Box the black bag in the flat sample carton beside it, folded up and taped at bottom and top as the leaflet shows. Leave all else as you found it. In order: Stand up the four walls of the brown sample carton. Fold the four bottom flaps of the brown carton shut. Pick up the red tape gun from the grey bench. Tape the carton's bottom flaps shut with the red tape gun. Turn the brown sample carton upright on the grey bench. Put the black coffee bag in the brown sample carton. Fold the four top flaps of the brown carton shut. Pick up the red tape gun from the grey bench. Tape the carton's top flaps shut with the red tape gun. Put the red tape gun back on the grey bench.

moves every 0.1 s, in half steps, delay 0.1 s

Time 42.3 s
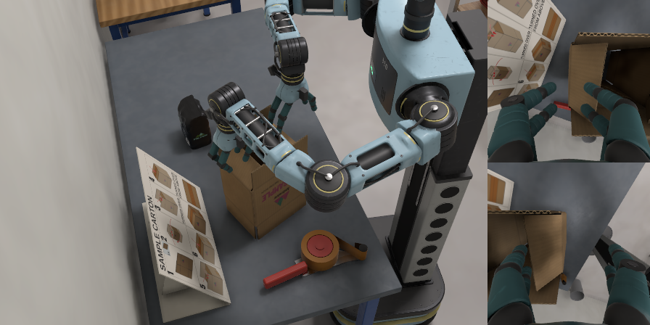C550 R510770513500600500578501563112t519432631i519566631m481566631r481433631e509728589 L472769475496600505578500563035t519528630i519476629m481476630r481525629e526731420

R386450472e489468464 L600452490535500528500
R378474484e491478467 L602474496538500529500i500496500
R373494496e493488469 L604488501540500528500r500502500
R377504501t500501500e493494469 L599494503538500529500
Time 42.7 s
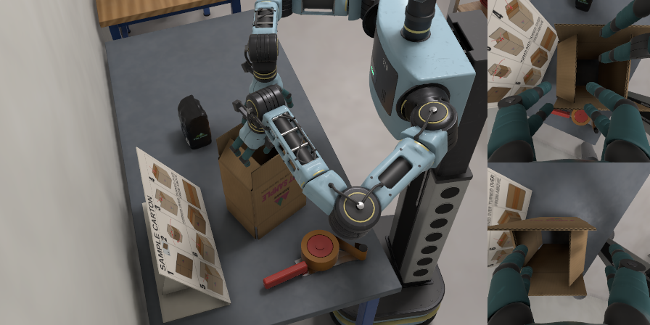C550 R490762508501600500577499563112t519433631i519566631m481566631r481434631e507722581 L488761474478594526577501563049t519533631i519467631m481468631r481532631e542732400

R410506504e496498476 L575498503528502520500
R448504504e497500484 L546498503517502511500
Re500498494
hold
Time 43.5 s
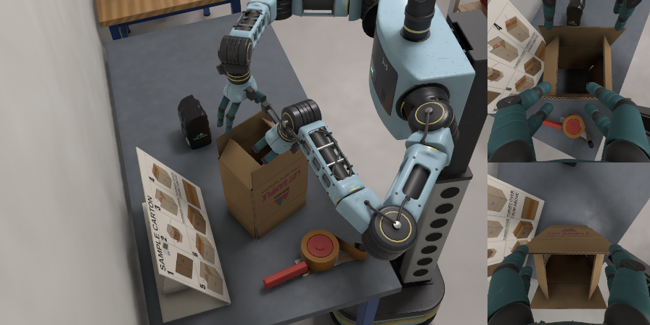C550 R478763509500600500578500563112t519434631i519566631m481566631r481434631e506722579 L497760474470588538578500563049t519533631i519467631m481468631r481533631e553733392

R490524491 L511506490509502507500
R494550494 L535516496515502514500
R501572497 L543538508515500514500
R506580498 L538554518
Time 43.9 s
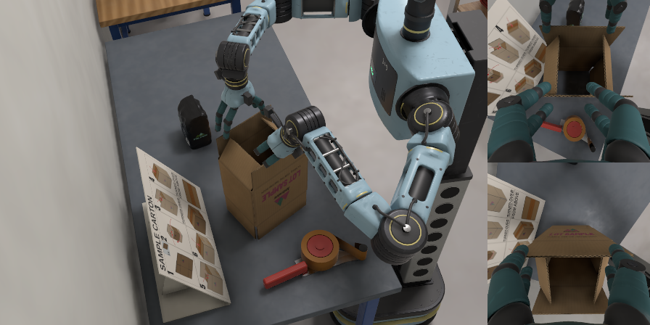C550 R476769507500600500578499562112t519434631i519566631m481566631r481434631e506724577 L499762473466584543578500562049t519533631i519467631m481468631r481533631e561733388

R506582498 L524550519506500504500
R506582498
R504580501 L500514513
R504570501 L493504515
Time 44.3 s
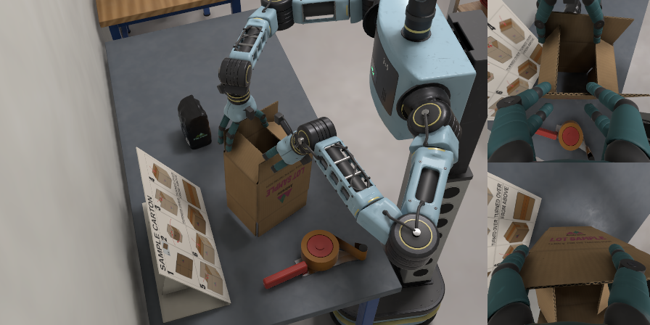C550 R477781506501600500578499562112t519434631i519566631m481566631r481434631e507730577 L502769475464582545578500562049t519533631i519467631m481468631r481533631e563735388

R504550501 L487502522
Rm500500501 L482502528
L478506533
Rr500501501 L475510537
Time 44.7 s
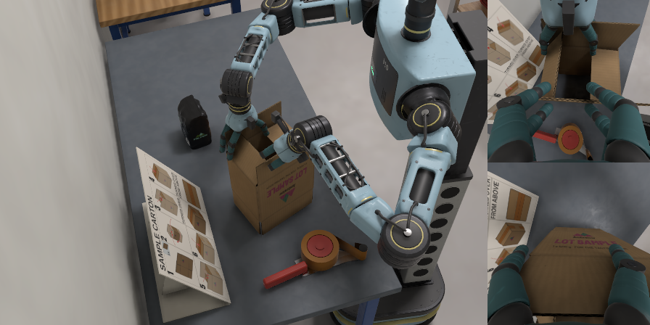C550 R477787506501600500578499562112t519434631i519566631m481567631r481432630e507733577 L500769478465582545578500562049t519533631i519467631m481468631r481534631e560737389

Rm500498501r500502501 L472518540
L469524539
R509502495t500500501m500497501r500503501 L469534539r500495501
Rm500496501 L469544539m500498501r500494502
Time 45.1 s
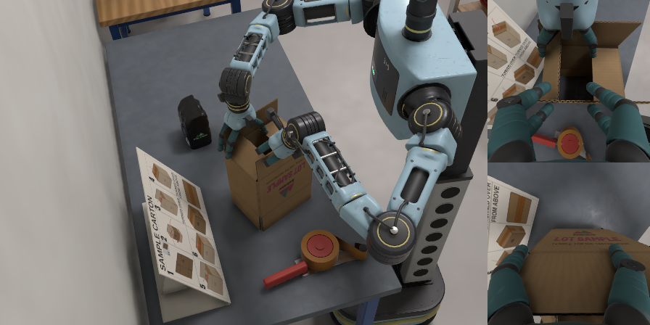C550 R476788508500600500578500562112t519433630i519566631m481568631r481433631e507733578 L497771482466583544579499562049t519533631i519467631m481469630r481537630e555739393

L472554535r500493502
R499500503500500500500t499503501 L499500503500500500500m500497502
Rt499504502 Lm500496502r500493503
Rt499504502m500495502 Lm500496503r500493503
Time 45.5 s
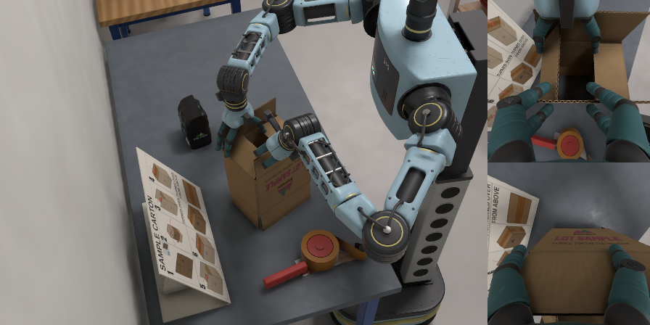C550 R475788509502600498578500563112t519432630i519566631m481568630r481433631e507733579 L497774483468584543579499561049t519533631i519467631m481468630r481534630e552741395

Rr500503502 Lm500497502
Rt500503501
hold
Rm500495502 Lr500498500
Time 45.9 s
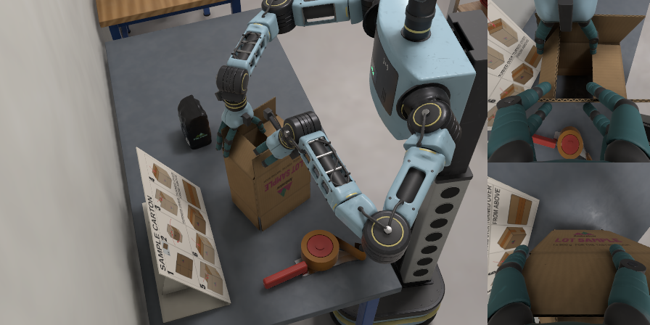C550 R474788509501600499578500562112t518434632i519567631m481567631r481433631e507733579 L497772483468584544579499561049t519533631i519467631m481465632r481531632e553741394

Rm500494502 L499498503m500500499
R504502499t500501500r500504501 L500494500r500499499
R503502497 L505486496
R502500495i500498501 L507478491m500501499r500500499
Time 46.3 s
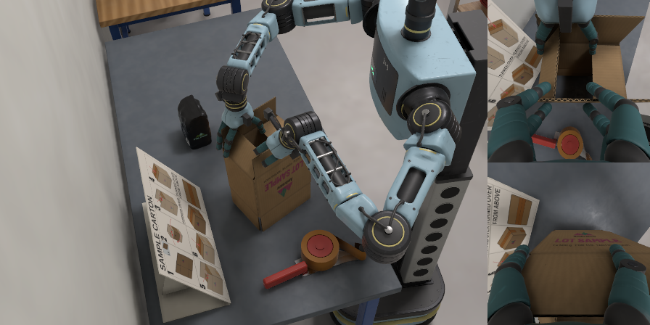C550 R475788509501600499578500562112t518435632i519567631m481566631r481433631e507733579 L497772483467584544579499561049t519533631i519467631m481465632r481531632e553740394

R501498491 L512472487
R503488490t500499499i500499500r500504501 L517462483m500501500r500501499
R506474492m500498501 L520456480r500502499
R506452494t500498500i500501500 L521448476r500502500
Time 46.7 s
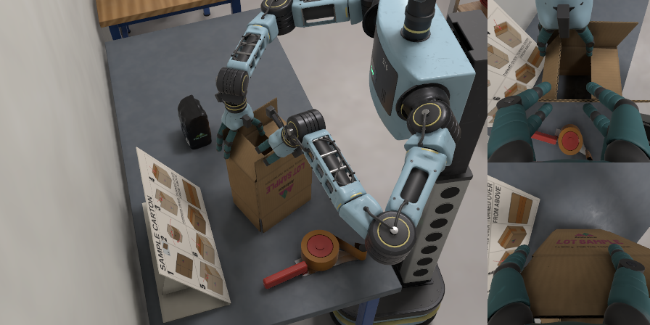C550 R475787508501600500578499562112t518436631i519565631m481564632r481436632e507733577 L498767480467583544579499561049t519533631i519467631m481466631r481531631e555739393

R507430495t500499500i500501500m500501500r500498500 L523448475r500502500
R506406498m500503499r500497499 L521450476
R506392500m500503499 L520456478
R510392503 L516464484
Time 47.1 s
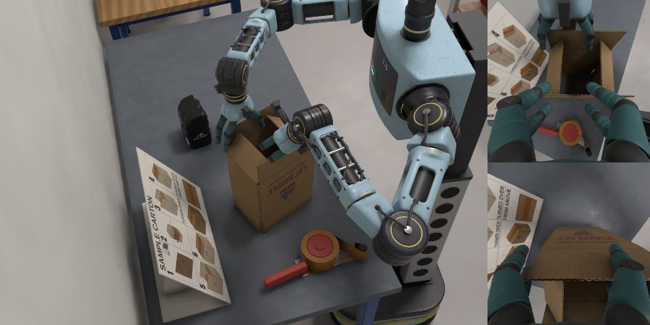C550 R475776507501600499578500562112t518434631i519566631m481564632r481435631e506729577 L501760476466583544579499561049t519533631i519467631m481467631r481533631e558735390

R510404505m500502499 L513474489
R508428506
R506452504
R503474503
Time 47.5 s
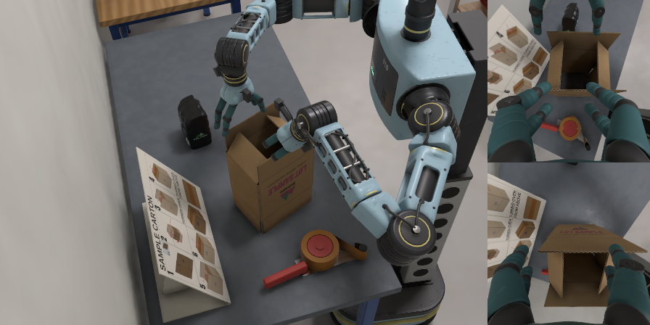C550 R476762507500600499578500562112t518434631i519566631m481566631r481434631e506723576 L503756474467583544579499561049t519533631i519467631m481467631r481533631e561732388

hold
hold
hold
hold
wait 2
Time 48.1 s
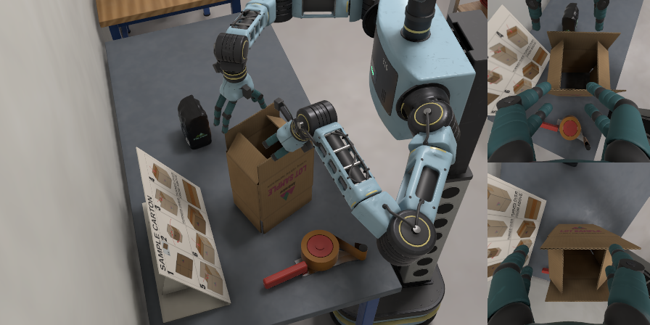C550 R476760507501600500578500562112t518434631i519566631m481566631r481434631e506722576 L503756474467583544579499561049t519533631i519467631m481467631r481533631e561732388

R501498504
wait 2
R503456503e501464497
R503420503e504434494
R503418503
L503498501
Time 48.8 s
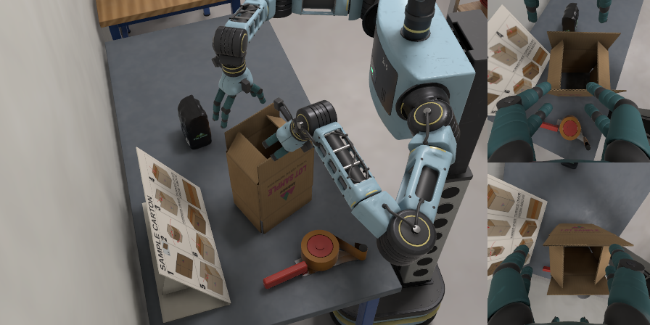C550 R476753507501600500578500562112t518434631i519566631m481566631r481434631e506718576 L503756474467583544579499561049t519533631i519467631m481467631r481533631e561732388

hold
hold
hold
R503498501
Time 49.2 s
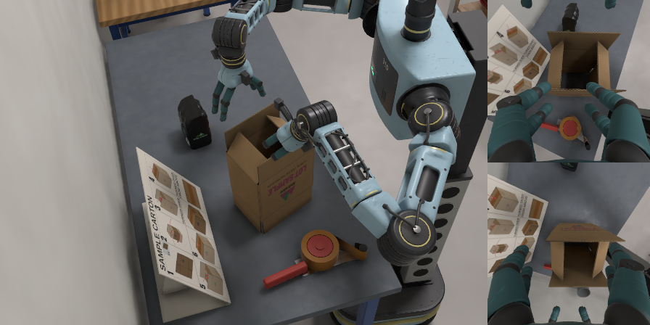C550 R476749507501600500578500562112t518434631i519566631m481566631r481434631e507713575 L503756474467583544579499561049t519533631i519467631m481467631r481533631e561732388

B499499501
B496491510
B490478525
R505498509 B484465540
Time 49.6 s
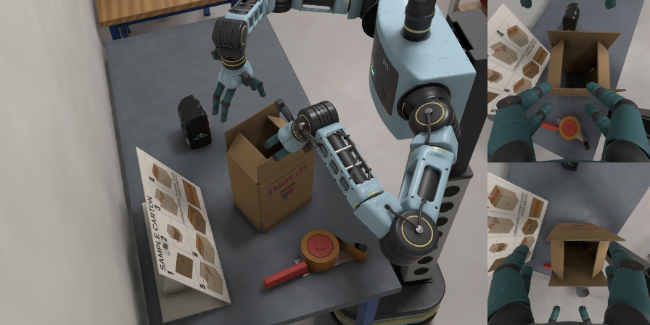C550 R477749506501600500577499564112t518434631i519566631m481566631r481434631e507713576 L504756473466583544578499563049t519533631i519467631m481467631r481533631e562732389

B480457548
B480457548
B484465539
B491479523
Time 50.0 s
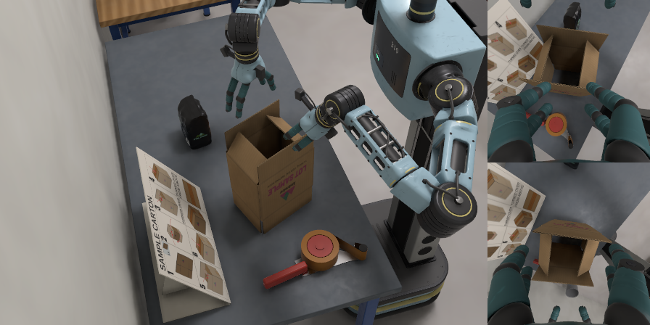C550 R485748511501600499568500573112t518434631i519566631m481566631r481434631e505713581 L517755482460583538569500573049t519533631i519467631m481467631r481533631e583732403

hold
hold
hold
hold
